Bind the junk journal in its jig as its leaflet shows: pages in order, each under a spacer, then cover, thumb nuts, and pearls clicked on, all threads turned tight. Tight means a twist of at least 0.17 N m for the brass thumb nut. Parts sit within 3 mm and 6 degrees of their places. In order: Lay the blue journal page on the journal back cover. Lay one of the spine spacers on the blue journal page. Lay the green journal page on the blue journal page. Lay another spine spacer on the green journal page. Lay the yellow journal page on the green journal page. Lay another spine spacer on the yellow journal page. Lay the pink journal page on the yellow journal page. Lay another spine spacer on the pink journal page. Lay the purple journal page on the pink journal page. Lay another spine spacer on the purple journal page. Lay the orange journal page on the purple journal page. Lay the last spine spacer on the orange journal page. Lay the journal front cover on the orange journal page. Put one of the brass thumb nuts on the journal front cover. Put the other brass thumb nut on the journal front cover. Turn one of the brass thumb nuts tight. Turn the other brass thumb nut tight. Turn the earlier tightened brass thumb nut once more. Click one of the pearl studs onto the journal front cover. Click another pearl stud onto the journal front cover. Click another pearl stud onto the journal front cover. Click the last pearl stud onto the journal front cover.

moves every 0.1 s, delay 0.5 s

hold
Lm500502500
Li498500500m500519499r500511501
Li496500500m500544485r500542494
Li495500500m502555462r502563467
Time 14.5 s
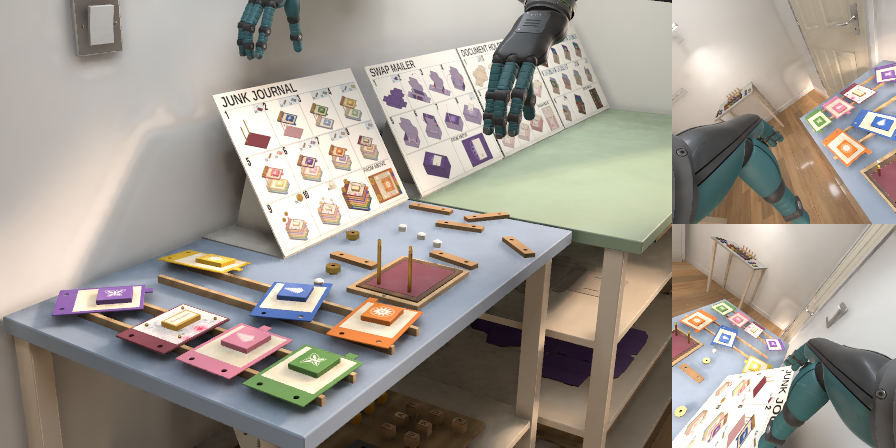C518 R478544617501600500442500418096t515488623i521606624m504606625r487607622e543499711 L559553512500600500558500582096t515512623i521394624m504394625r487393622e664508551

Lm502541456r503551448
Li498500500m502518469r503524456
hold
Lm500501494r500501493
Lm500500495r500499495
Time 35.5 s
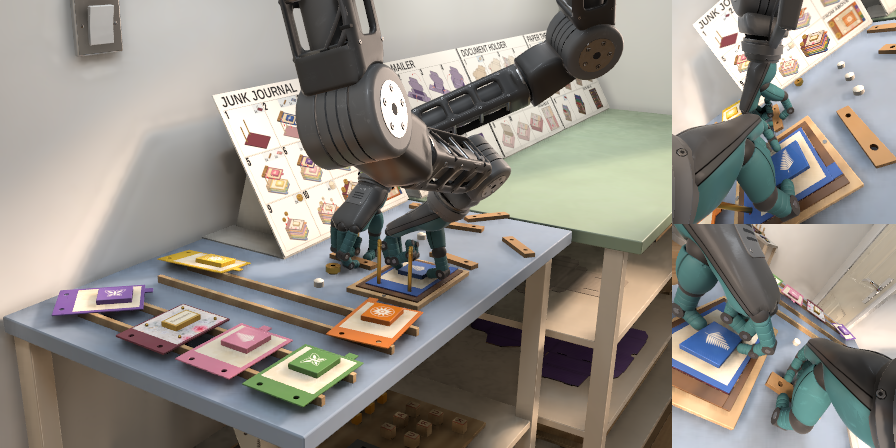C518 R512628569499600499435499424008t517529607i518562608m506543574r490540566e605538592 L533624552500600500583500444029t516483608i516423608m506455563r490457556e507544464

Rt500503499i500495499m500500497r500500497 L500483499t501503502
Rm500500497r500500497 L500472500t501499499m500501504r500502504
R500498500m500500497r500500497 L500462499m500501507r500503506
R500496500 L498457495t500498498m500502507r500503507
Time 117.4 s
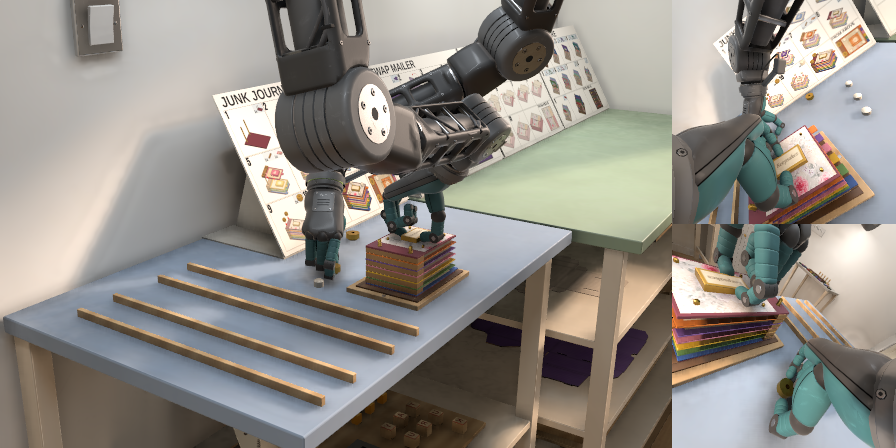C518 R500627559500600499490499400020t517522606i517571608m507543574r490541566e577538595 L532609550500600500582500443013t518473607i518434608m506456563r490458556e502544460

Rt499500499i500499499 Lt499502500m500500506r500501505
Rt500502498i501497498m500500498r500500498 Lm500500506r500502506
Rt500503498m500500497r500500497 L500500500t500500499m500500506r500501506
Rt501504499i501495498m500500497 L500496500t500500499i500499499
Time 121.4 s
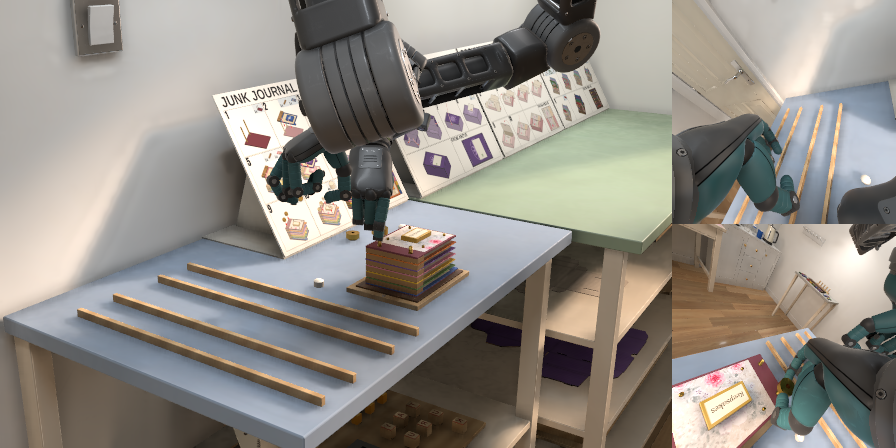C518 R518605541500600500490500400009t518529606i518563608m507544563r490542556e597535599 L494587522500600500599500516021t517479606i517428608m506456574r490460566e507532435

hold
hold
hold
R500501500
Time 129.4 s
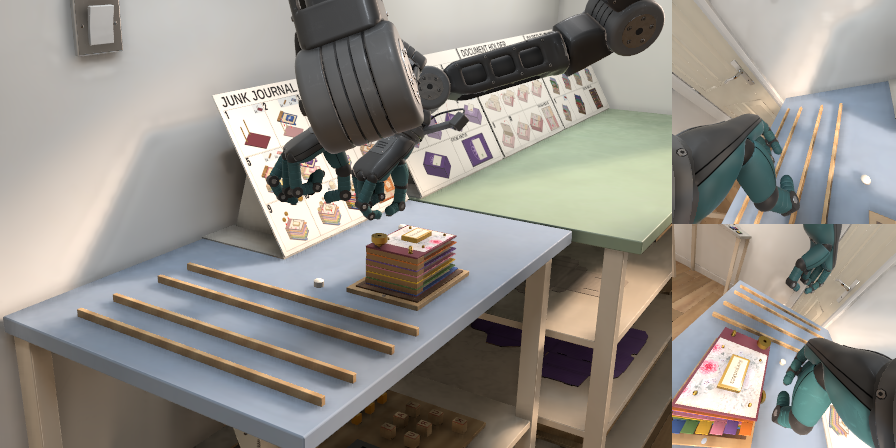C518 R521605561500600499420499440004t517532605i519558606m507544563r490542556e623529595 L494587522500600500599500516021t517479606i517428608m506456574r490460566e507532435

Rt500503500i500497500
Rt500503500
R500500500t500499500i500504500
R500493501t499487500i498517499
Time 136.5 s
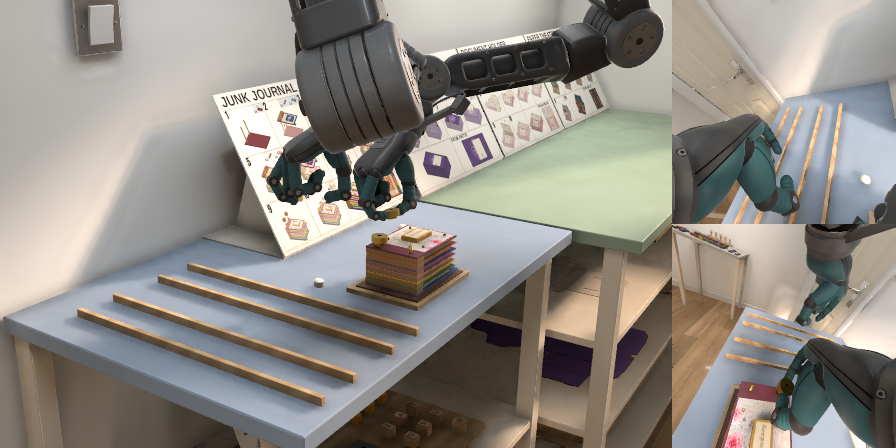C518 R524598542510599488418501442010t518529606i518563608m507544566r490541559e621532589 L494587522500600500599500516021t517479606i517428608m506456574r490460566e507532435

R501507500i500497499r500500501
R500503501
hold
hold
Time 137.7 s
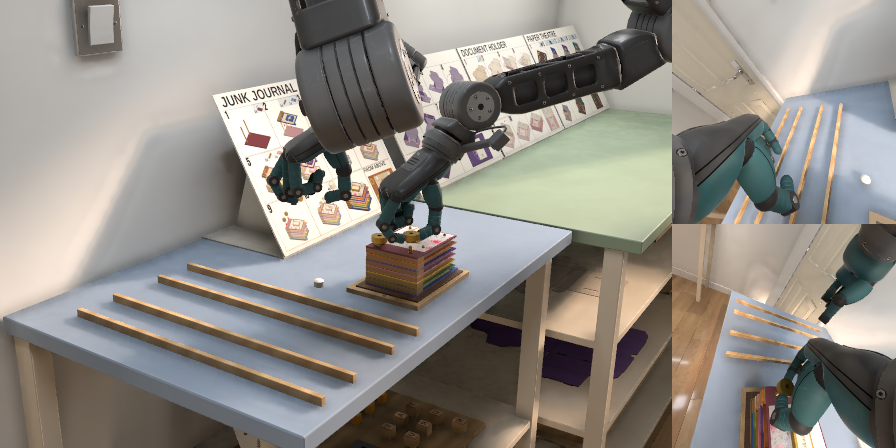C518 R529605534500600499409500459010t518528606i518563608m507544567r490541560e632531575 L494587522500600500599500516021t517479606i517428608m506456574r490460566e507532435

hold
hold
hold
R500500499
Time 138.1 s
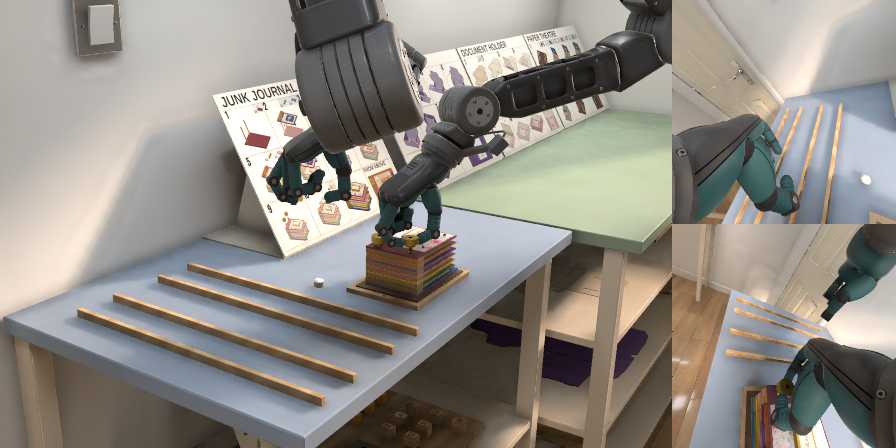C518 R529607534500600499409500459010t518528606i518563608m507544567r490541560e632532574 L494587522500600500599500516021t517479606i517428608m506456574r490460566e507532435

R500501499
R500503499
R500503500
R500502500
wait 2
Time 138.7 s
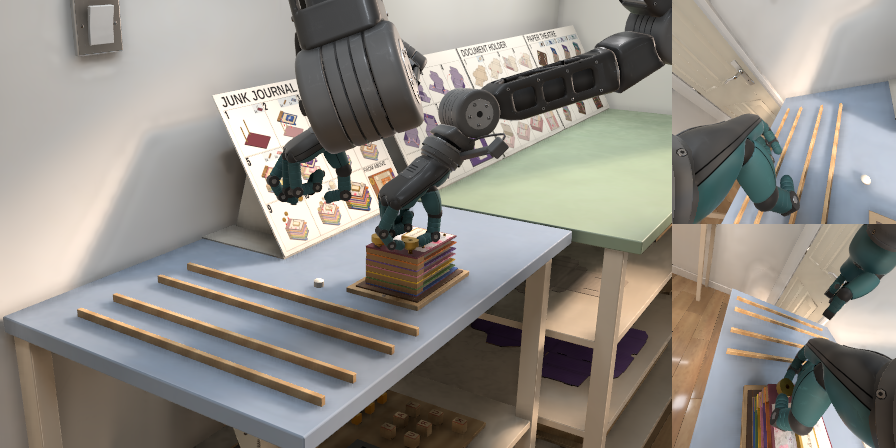C518 R529608534500600499409500459010t518528606i518563608m507544567r490541560e632532574 L494587522500600500599500516021t517479606i517428608m506456574r490460566e507532435

Lt500500501i500499502m500500501
Lt501505509i500492511m499499512
Lt502516517i501480517m498486535
Lt500527515i503472513m499463546
Lt498526508i506477505m501443536
Lt499518501i506488500m502452516
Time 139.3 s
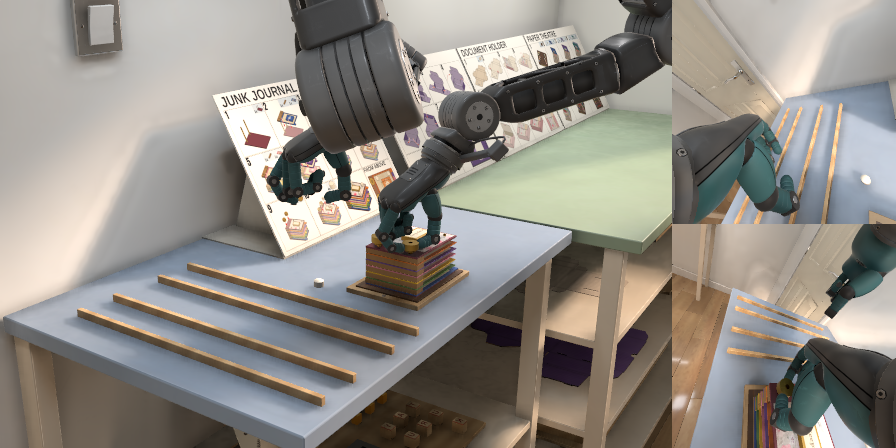C518 R529609534500600499409500459010t518528606i518563607m507544567r490541560e632532574 L494587522500600500599500516022t517479606i517428608m506456574r490460566e507532435

Lt498508499i504496499m501472502
Lm500490499
hold
Ri500499499 Lt499488501i501511500m500512500
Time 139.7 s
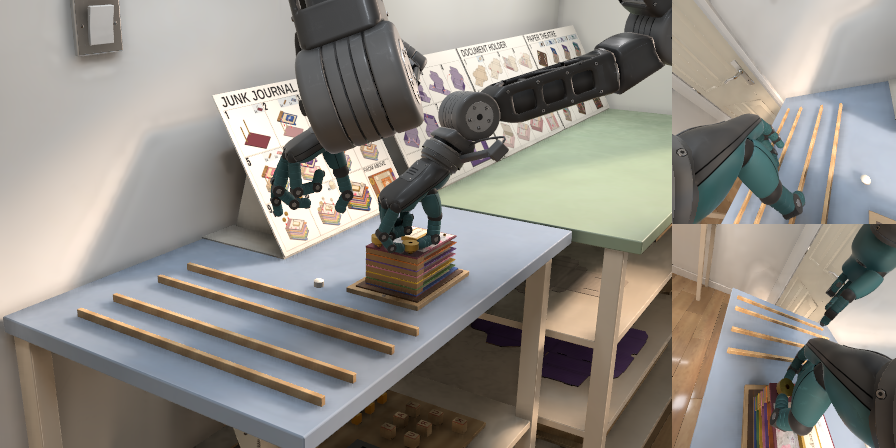C518 R529609534500600499409500459010t518528606i518563607m507544567r490541560e632532574 L494587522500600500599500516067t518499624i518402625m504434618r490460566e507532435

Rt500500501i500499500 Lt500489501
Rt500498500i500502500 Lt500486500i500509499m500512500
Rt499495500i499504500 Lt500489500i500509499m500512500
Rt499494500i499508500m500500502r500500502 Lt500487500i500512500m500512500
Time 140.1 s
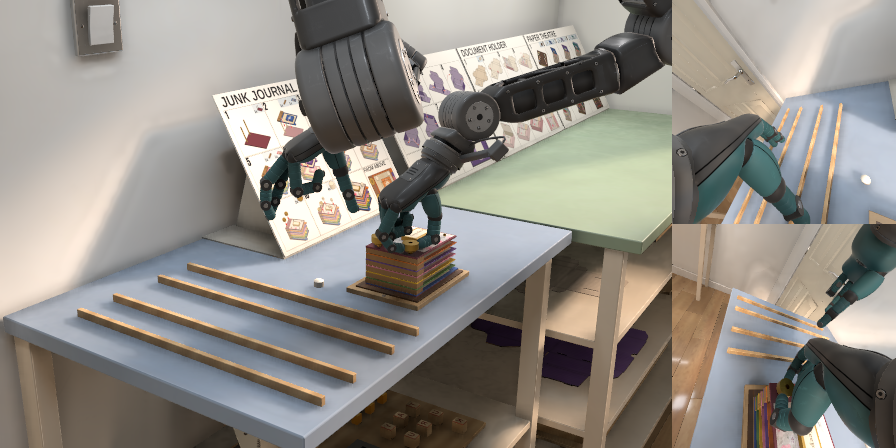C518 R529609534500600499409500459010t518528606i518563607m507544567r490541560e632532574 L494587522500600500599500516096t516512623i523397625m506395625r490460566e507532435

Rt499496500i499506500m500499504r500499504 Lt500486500i500513500m500512500
Rt500499500m500499505r500499504 Lt500488500i500513500m500512500
Rt500501500m500500504r500499503 Lt500490500i500505500m500510500
Rm500500503r500500502 Lt500498500i500505500m500505500
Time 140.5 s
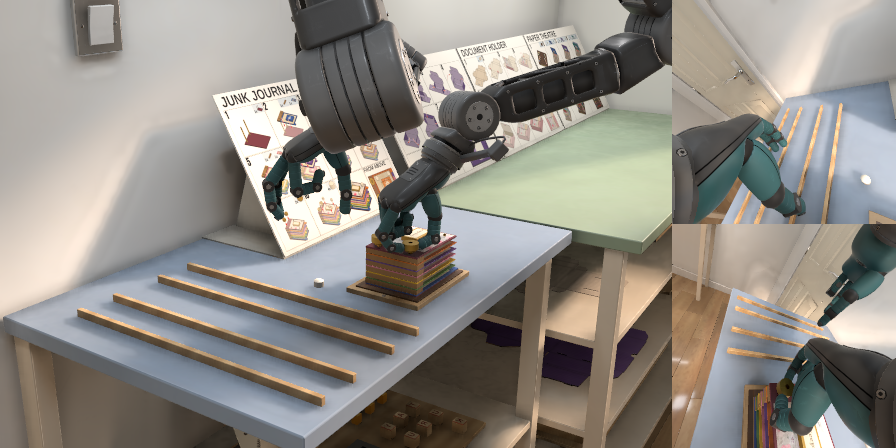C518 R529609534500600499409500459012t518527607i518564608m507544567r490541560e632532574 L494587522500600500599500516075t515498624i524409625m506408625r490460566e507532435

Lt500498500i500503500m500503500
Rr500500501 Li500501500
Lt500494499i500502500m500504499r500500499
Lt500498500i500501500m500501500r500500501
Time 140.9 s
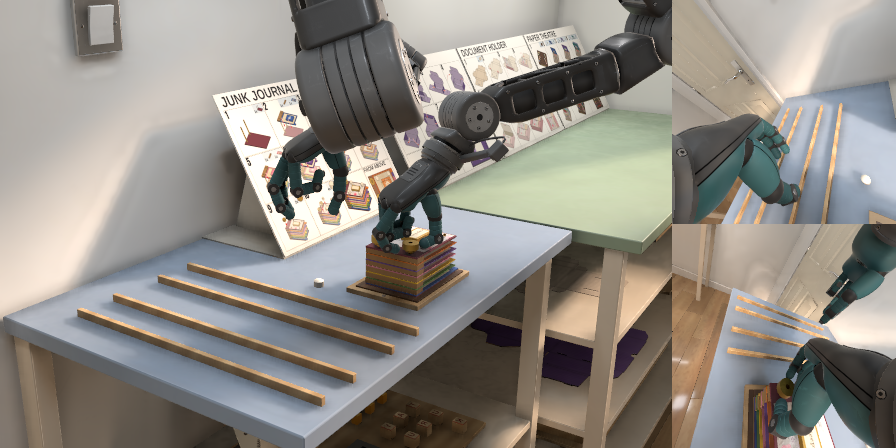C518 R529609534500600499409500459019t517522606i517571608m507543572r490540564e632532574 L494587522500600500599500516043t515482624i524425625m506424625r490460566e507532435

Lt500495499i500504499m500503499r500500499
R500498500 Lt500501500i500501500m500499500r500500501
R500494500
R501488503500499500500 L502501502500499500500
R503482508500497501500 L506503505500498500500
R507482517499493502500 L512504510500497500500i500499500
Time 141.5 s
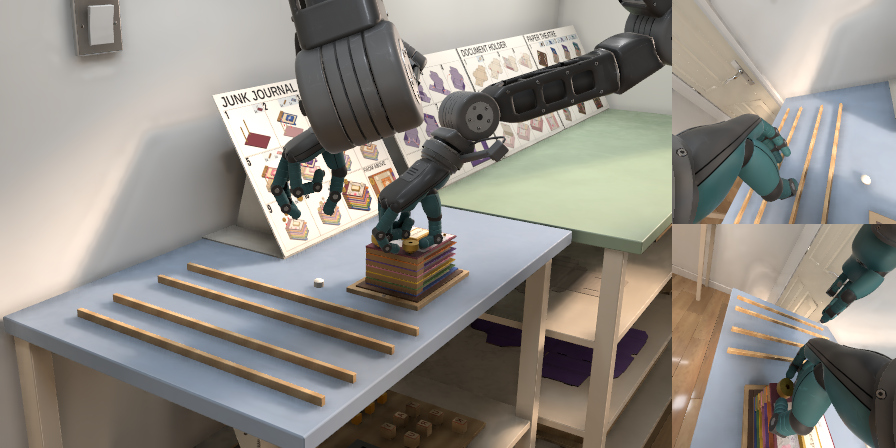C518 R529609534500600499409500459019t517523607i517571608m507543574r490540566e632532574 L494587522500600500599500516033t515477624i524429625m506430625r490460566e507532435

R511487527498488503500 L516506514500495500500
R513493535498485503500 L520508517500494500500
R514495539497483503500 L522509519500494500500
R515496539497482504500 L524509519500493500500
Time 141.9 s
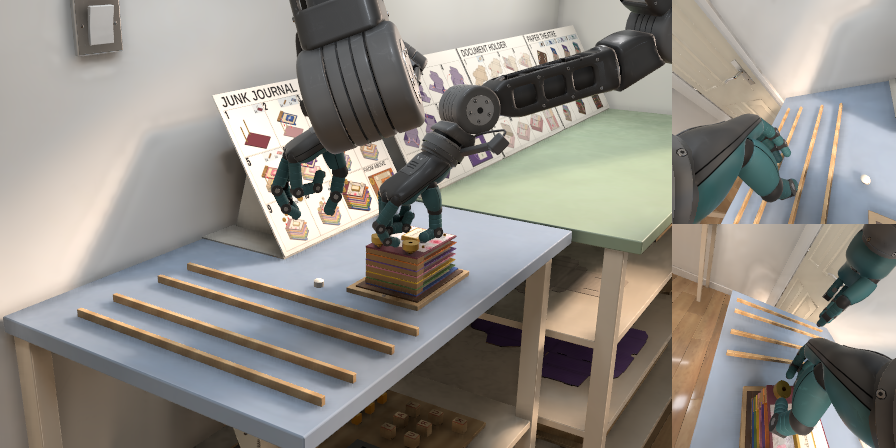C518 R529605535500600499409499458019t517523607i517571608m507543574r490540566e632531575 L494587522500600500598500517033t515477624i524429625m506429625r490460566e508532435

R515496541496482504500 L523509519500493500500
R514496538496484503500 L524509520500493500500e511507528
R511497532497487502500 L524510519500493499500e499511529
R508498523497490502500 L521509518500493499500e493513529
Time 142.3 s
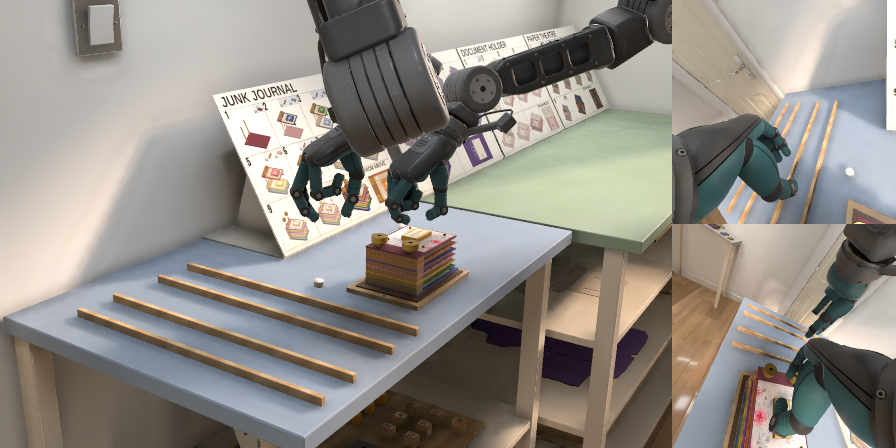C518 R534600546496600497418495443019t517523607i517571608m507543574r490540566e633524590 L501590528500600500597500524034t515477624i524428625m506429625r490460566e514534442

R506498515498492501500 L518507514500494500500e493510525
R503499509 L514506511500496500500e495507520
R501499503499498500500 L510504508500497499500e496505514
L506503504e497503508
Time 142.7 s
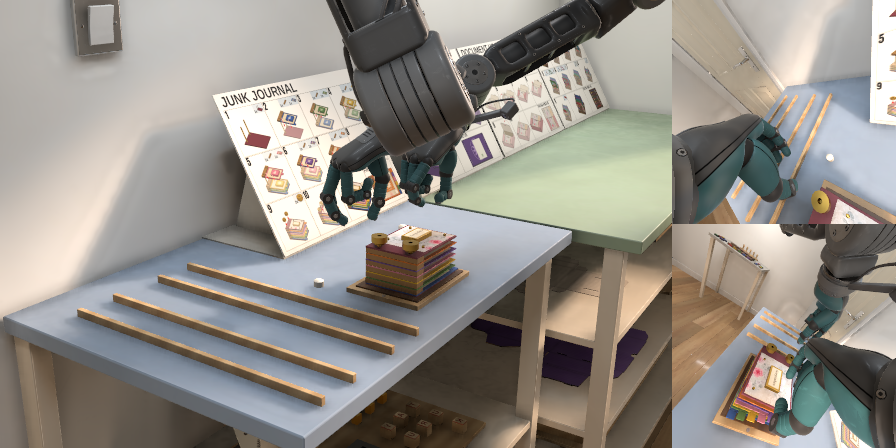C518 R540599562492599491434488426019t517523607i517571608m507543574r490540566e631510609 L511593536500600500594500534034t515477624i524428625m506429625r490460566e521536453

hold
L500500500500500500500
R500501500
hold
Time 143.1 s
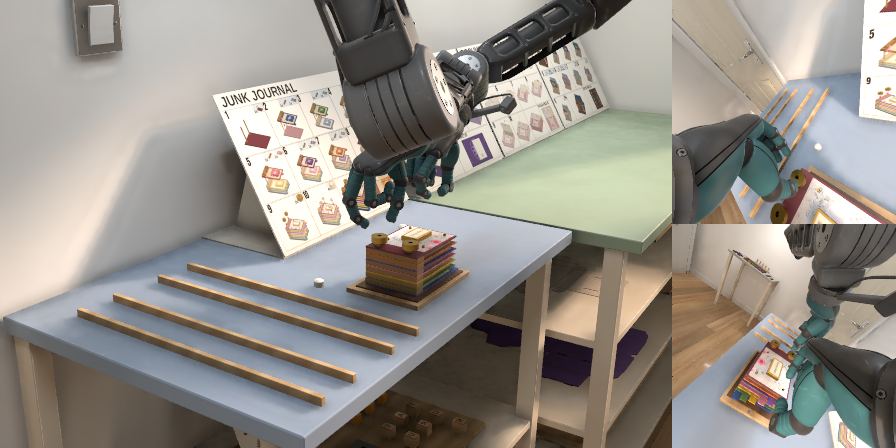C518 R542598567492599488441486420019t517523607i517571608m507543574r490540566e631506612 L518596542500600500591500541034t515477624i524428625m506429625r490460566e519540463

R500500500t504502501i500503502m499500501
Rt525515503i499518508m499499515r500499507
Rt544534496i502546506m497528545r498508533
Rt545551482i508562490m498581544r495549553
Rt523559469i507548484m499602514r492593531
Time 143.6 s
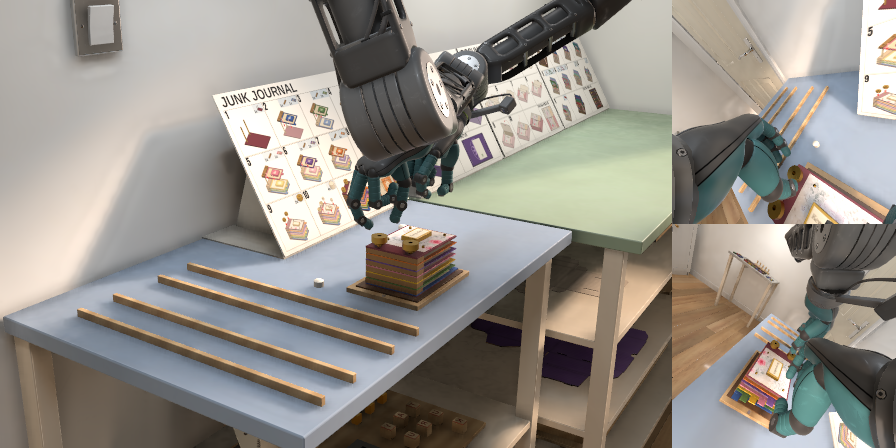C518 R541598567492599488441485420019t517523607i517571608m507543574r490540566e631507612 L519597543500600500591500542034t515477624i524428625m506429625r490460566e518541465

Rt495551469i508523488m501577486r493595497
Rt487530481i504509492m501533482r498559477
Rt492511493i503503497m500507495r501515489
Rt498497505i502497503m500475515r501495504
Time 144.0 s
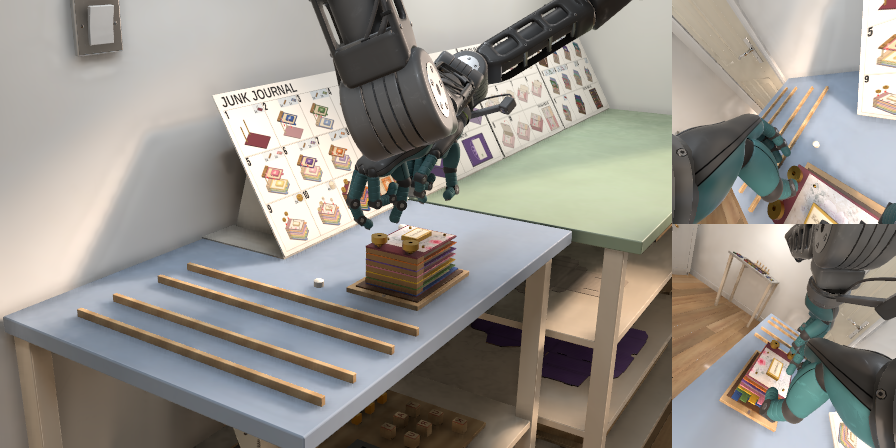C518 R541598567492599488441485420016t542536610i516591616m505545594r490539577e631507612 L519597543500600500591500542034t515477624i524428625m506429625r490460566e518541465

Rt493488514i501483514m500420512r503447521
Rt483482517i502477517m501397472r506405496
Rt477482514i502476515m501424444r507410456
Rt483488506m501471450r504449442
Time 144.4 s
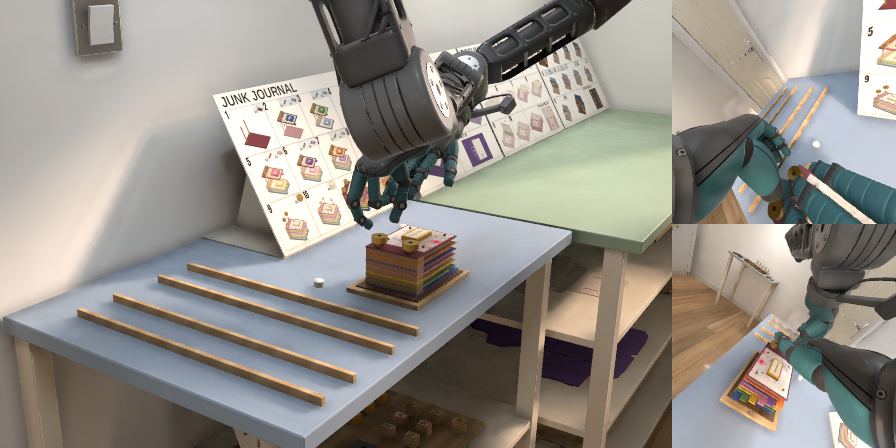C518 R541598567492599488441485420027t561600576i525639602m504646608r482640603e631507612 L519597542500600500591500542034t515477624i524428625m506429625r490460566e518541465

Rt489494501
Rt496498499i500497502m500500493r500500488
Rt499498501m500501495r500501494
R500502500t500498501m500501496 L500502500t500498500i500501500
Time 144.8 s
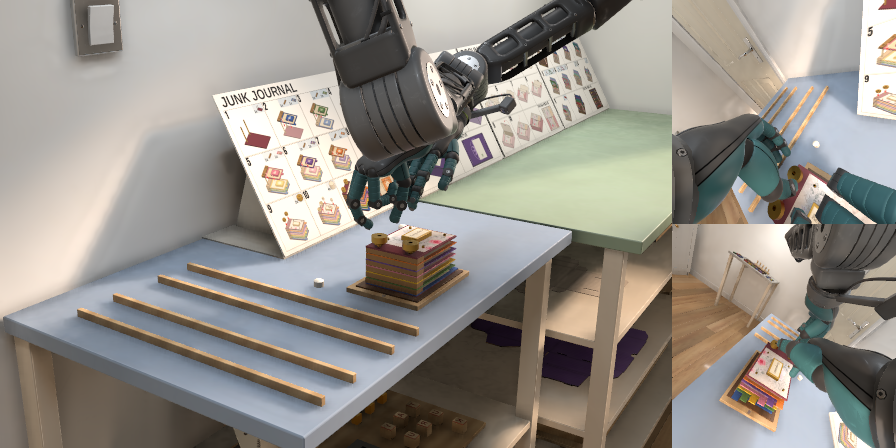C518 R541598567492599488441485420000t551591589i528625613m505568618r486587621e631507612 L519597542500600500591500541034t515477624i524428625m506429625r490460566e518541465

R500506501r500501497 L500505500t500494500i499503500m500502500r500500498e494502502
R501510501 L500507500t500499500i500501500m501500500r500500499e491504503
R500511501 L500508500t500495500i500503500m500503500r500500498e490504504
R500512500 L500509499t500503500i501500500m500500501r500500501e491504504
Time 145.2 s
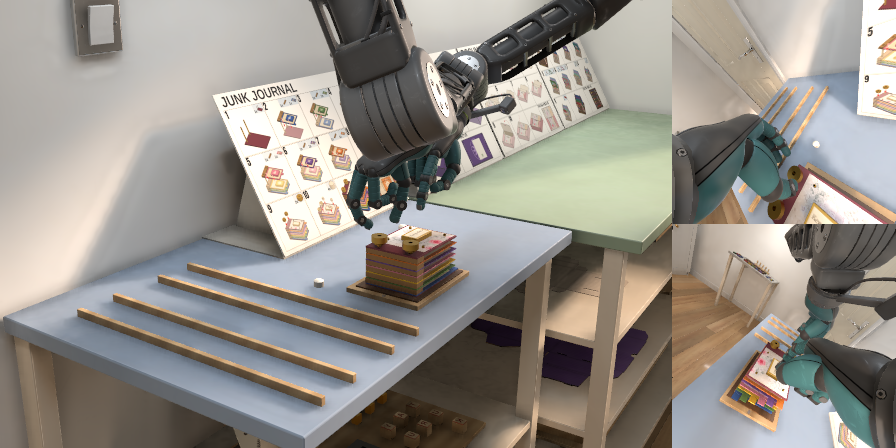C518 R541598567492599488441485420000t533580594i529611621m505539568r490536563e631507612 L519597543500600500591500542034t515477624i524428625m506429625r490460566e518541465

R499513500 L500510499e491504504
R499513499 L499510500i500499500m500499500e492504504
R499511499 L500508500e492503504
R500507499 L500505500e493502503
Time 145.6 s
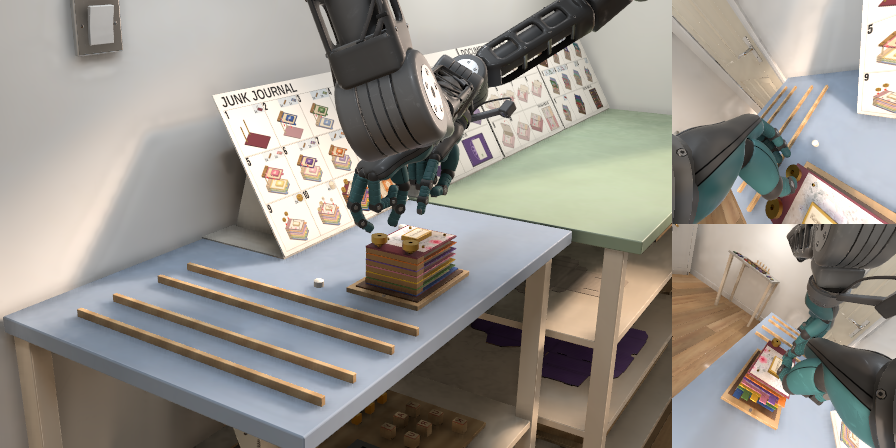C518 R542600568492599488441485420000t533578595i529610622m505540564r490538559e631507612 L519598543500600500591500542029t515474624i523430625m506430625r490460565e516542466

R500505499
R500504499i500501499
R500504499
R500504499i500499500
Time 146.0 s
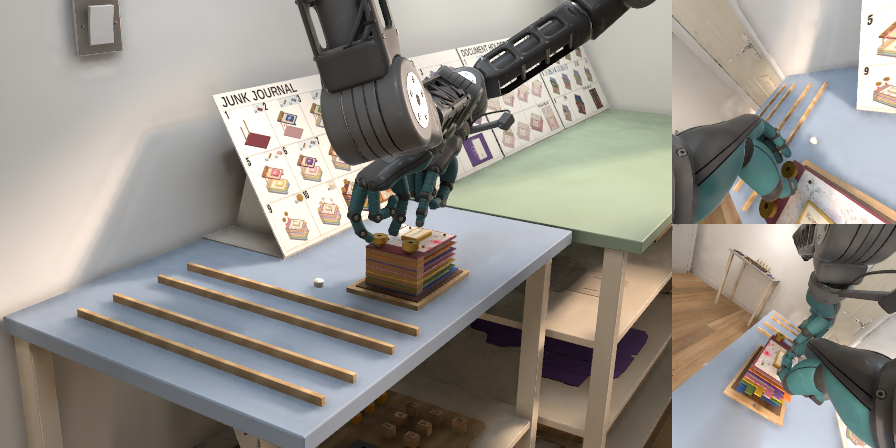C518 R541605568492599488441485420000t533578595i529610622m505540564r490538559e629510611 L519602542500600500591500542031t515476624i524430625m506430626r490460566e513544467

Ri500498501
Ri499497501
hold
Ri499497501
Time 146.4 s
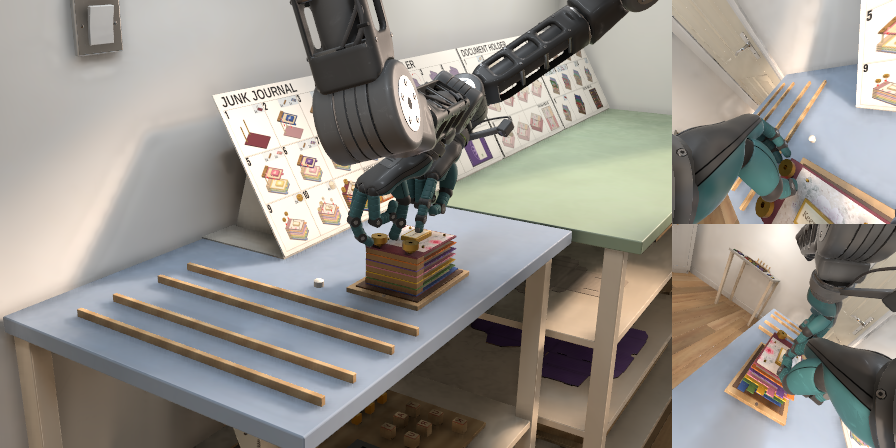C518 R541607567491599487441485420000t533578595i529611621m505540564r490538559e628512610 L519603543500600500591500541031t515477624i524430625m506430625r490460566e511544468

L500500500500501500500t500496500i500504500m500504500
R500503500502500499500i500497502 L500500500500502500500
Ri500496502 L499499499500504500500i500504500m500504500
L499499499500507500500t500497500i500504500m500505500
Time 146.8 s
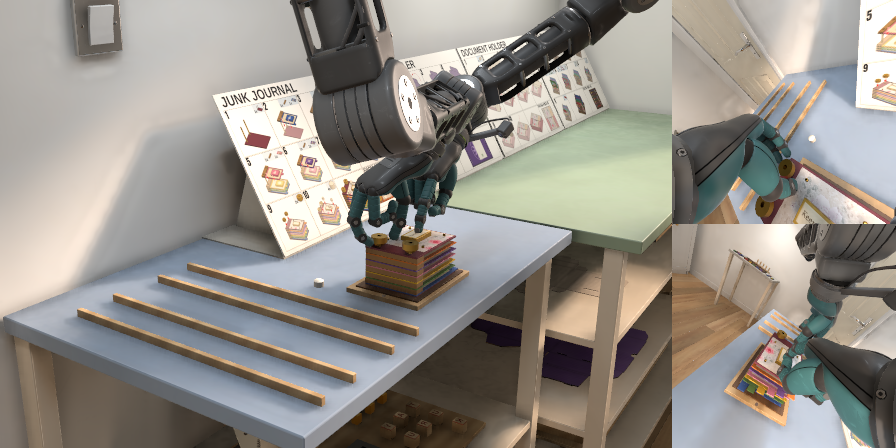C518 R541608567491599487442484421000t533578595i529611620m505540564r490538559e628512610 L519603543500600500591500541031t515477624i524430625m506430625r490460566e511544468

L500500499500513500500t500497500i500504500
L500500500500522500500i500505500m500505500
Ri499496502 L500500500500534500500t500497500i500505500m500499500
L500500500500545500500i499501499m500502499e452504484
Ri499495502 L500501499500552500500t500492498i499503499m500504498r500500498
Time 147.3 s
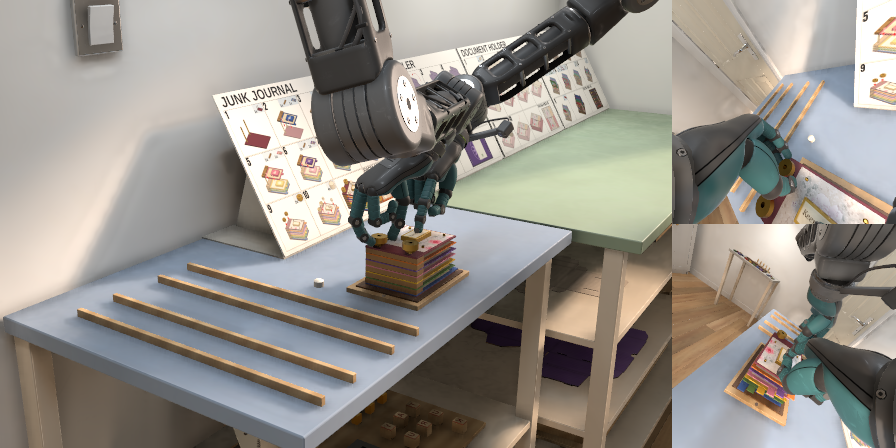C518 R541608567491599487442484420000t533578595i529611621m505540564r490538559e628512610 L519603543500600500592500539024t515473624i524434625m506434625r490460566e510544468

Ri499496501 L500501499500554500500t500492498m500506498r500500497
L500500499500554500500t500491497i499504498e437492488
Ri499496501 L499500499500554500500t500491497i499505498m500506498r500500497
L499500499500554499500t500489497i499506498r500500497e434483498
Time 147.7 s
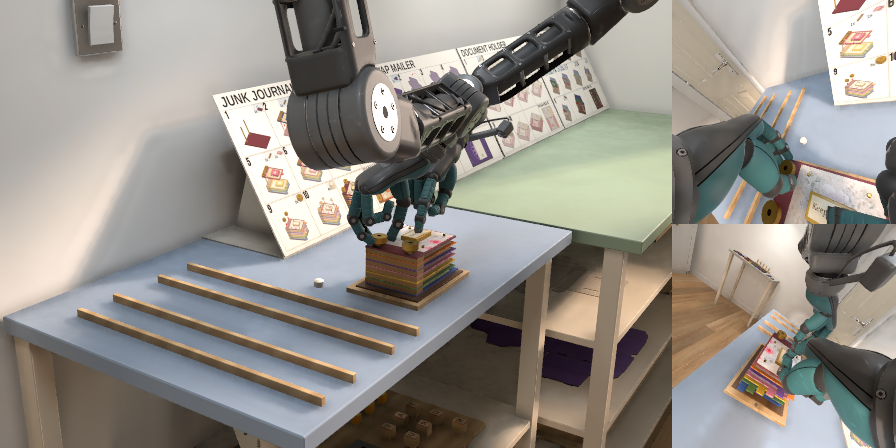C518 R541608567491599487442484420000t533578595i529611621m505540564r490538559e628512610 L519603543500600500600500510019t516471624i524438626m506437626r490460566e503545464

Ri499495502 L499500499500554499500
L499500499500554499500t499489497r500500497e439477510
L499500500500554499500
L499500500500554499500m500506498r500499497e445472528
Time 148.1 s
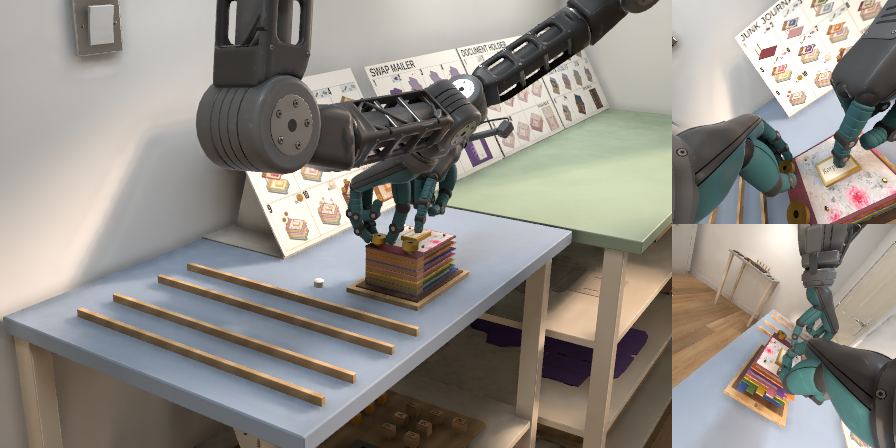C518 R541608567491599487442484420000t533578595i529610621m505540564r490538559e628512610 L519603543499600500579500439017t516470624i524438625m506437625r490460563e479544458

L499500500500554499500
L499500501499552499500
Ri499494502 L499500501499548499500t499489497r500499499
L499500501499546499500e473470559
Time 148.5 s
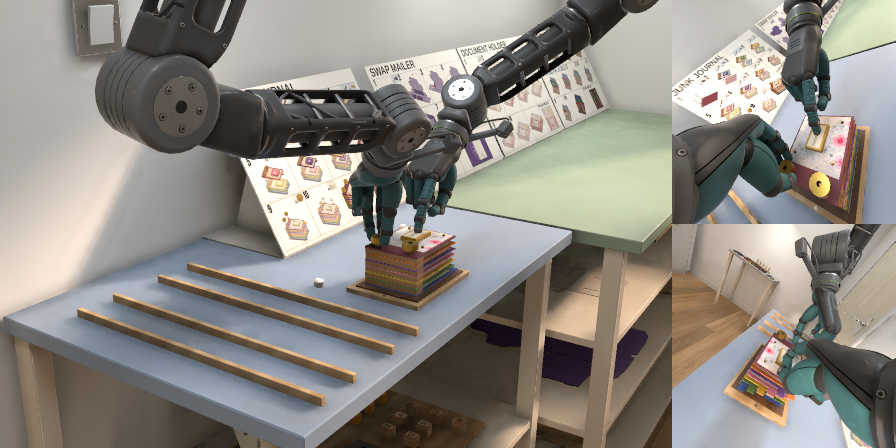C518 R541608567491599487442484420000t533578595i529611621m505540564r490538559e628512610 L519603543499600500515501401017t516469624i523438625m506437625r490460560e454537460

L500500501499545499500
Ri499494503 L501500501499544499500m499507497r500499499e489458584
L500499502499540499500
L500500501499534500500e512453582
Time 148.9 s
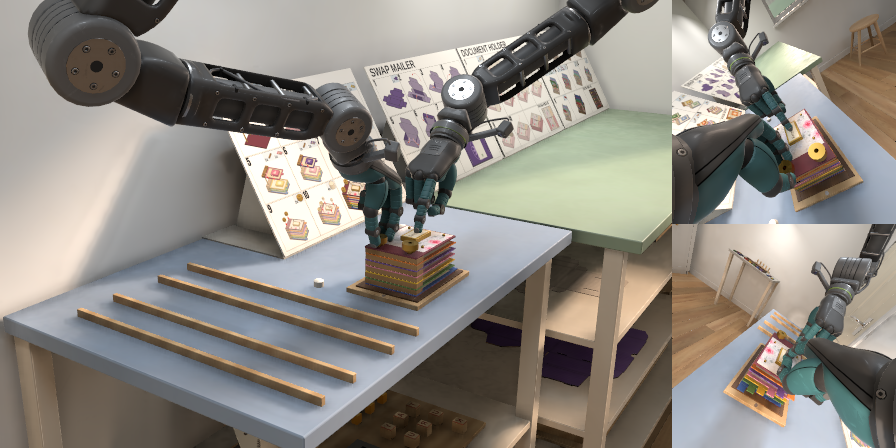C518 R541608567491599487442484420000t533578595i529611621m505540564r490538559e628512610 L519603543499600501443500418017t516469624i523438625m506437625r490459557e434526474

Ri499495502 L499500502499530501500t500488496i500503499m500505498e518467560
Ri499496502 L500501502499530501500e516488532
Ri500496501 L500501502499536500500e514508512
L501500501499543500500e515519505
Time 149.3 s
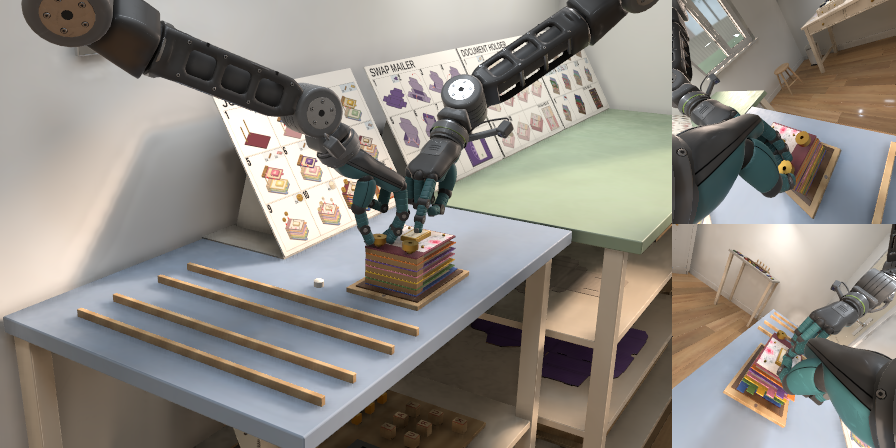C518 R541608567491599487442484420000t533578595i529610621m505540564r490538559e628512610 L519603542500600501405500469017t515470624i523439625m506437625r490458556e425511502

L501500501499542499500e518520507
Ri499494502 L502500501499535500500e518519506
Ri499493502 L502499501500522500500e513514503
L502500501500510500500
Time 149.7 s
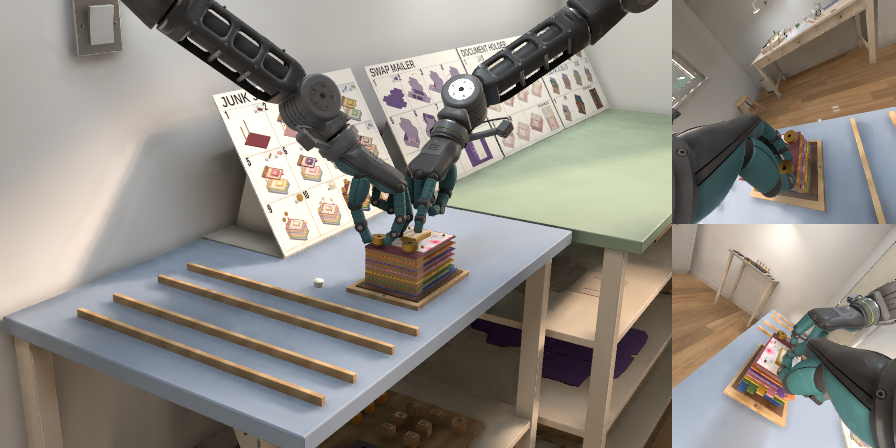C518 R541607567491599487442484420000t533578595i529611622m505540564r490538559e628512610 L519603542499600501401499514017t516469623i524438625m506437625r490457556e430498526

hold
hold
R502504501 L502499500t499492498m500505498e500503497
L502499501500497501500t500498500i500501500m500501500e498507491
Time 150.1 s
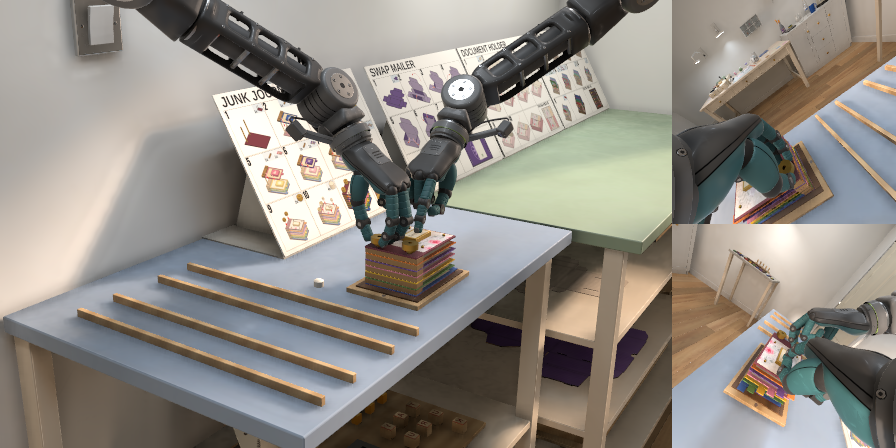C518 R541608567491599487442484420000t533578595i529611621m505540564r490538559e628512610 L519603542500600500423500564017t516469623i524438625m506437625r490457556e436506527

L501499500500485501500t500501500i500499500m500499500e491510480
L500500500500472500500t500503500i500496500m500496500
L499500499500461500500t500503500i500496500m500496500
L500500500500454500500e478499466
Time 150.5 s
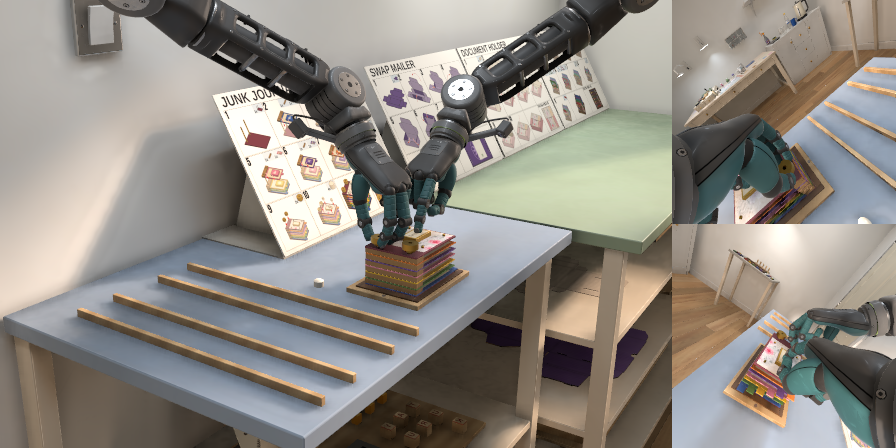C518 R541607567491599487442484420000t533578595i529610621m505540564r490538559e628512610 L519603542501600500429500571017t516469623i524438625m506437625r490457556e438507528

Ri499493503 L500500499500453500500t500501500i500497500m500498500r500501502
L501500499501455499500t499501500r500501505
L502500498501456499500t499502500i500498500r500501505
L502499499501455500500m500499500r500501506
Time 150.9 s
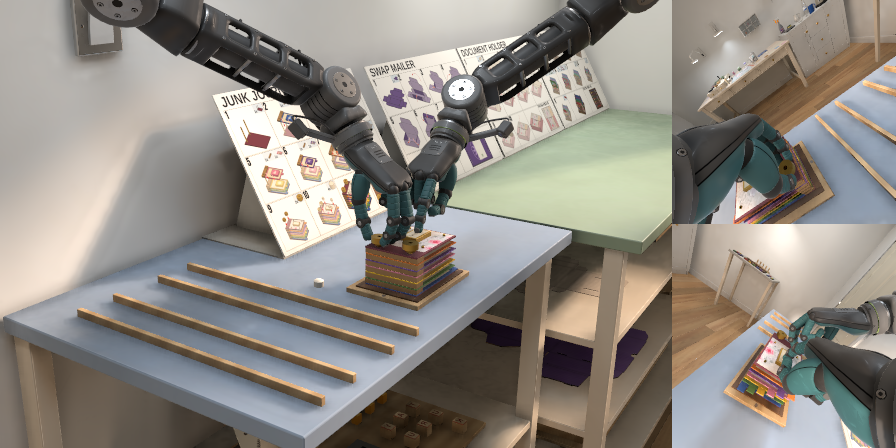C518 R541608567491599487441484421000t533578595i529610621m505540564r490538559e628512610 L519603542500600500417500555021t516471624i524437625m506435625r490457556e434510520

L500500499500455500500r500501505
L499501499500454500500r500501504
L499501500501454501500
L500501499501453501500r500500501e545526439
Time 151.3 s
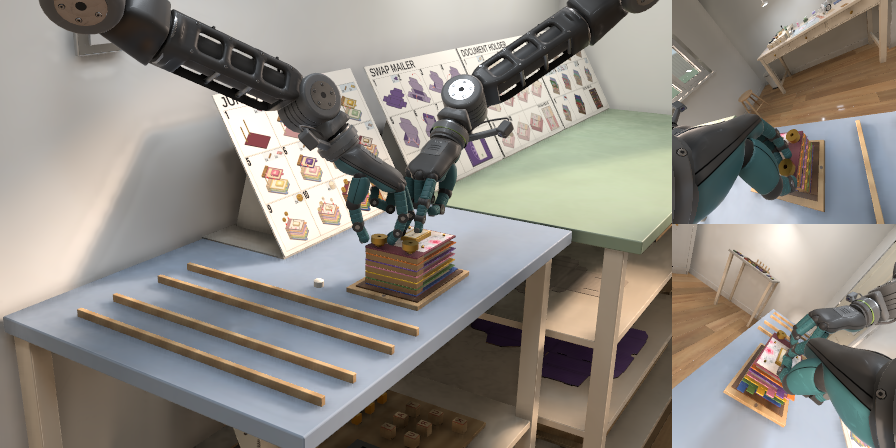C518 R541607567491599487441484421000t533578595i529610621m505540564r490538559e628512610 L519603543500600500400500495026t516473624i524432625m506432625r490458558e426512505

L500500500501450501500r500500501
L500500500500447501500
L501500500500445501500e566520465
L500501500500443502500
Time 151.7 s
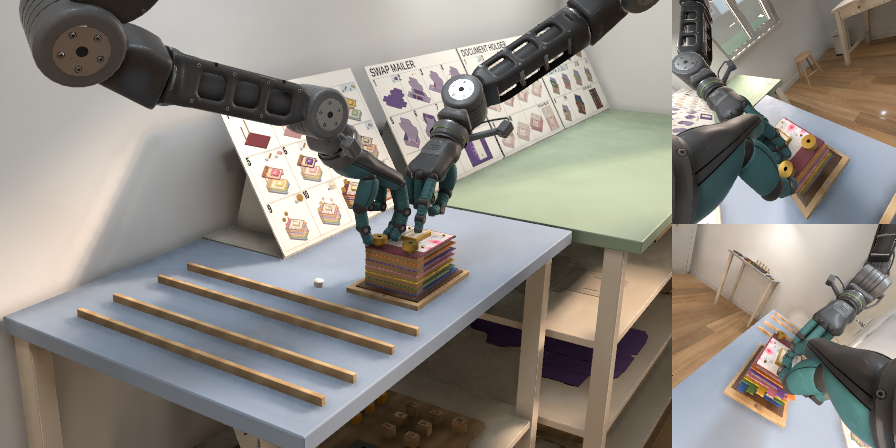C518 R541607567491599487442484421000t533578595i529610622m505540564r490538559e628512610 L519603543501600499423500436029t515475624i524432625m506431625r490459565e432524476

Ri500494502 L499500500500442502500e573516487
L501501499500442501500
L500500500500443501500e573510507
L501500500499443501500
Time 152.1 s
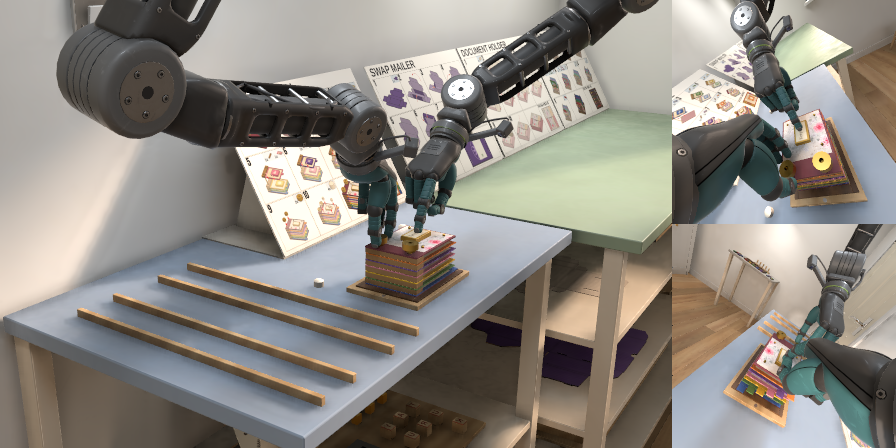C518 R541607567491599486442484421000t533578595i529610622m505540564r490538559e628512610 L519603543501600500482500402029t515475624i524432625m506431625r490460566e452534454

L501500500499442501500
L502500500499444501500e565499528
L501500499499454501500
L500500499499466501500e529499524
